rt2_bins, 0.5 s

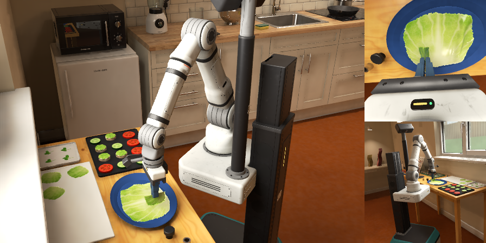R 104 434 64, 1 -1 -100, 81 -59 1, 3. Base. Camera -535 1289 870, 47 -76 -45, -85 -52 -1

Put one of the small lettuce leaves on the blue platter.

0 122 127 98 128 128 128 245 128 128 128
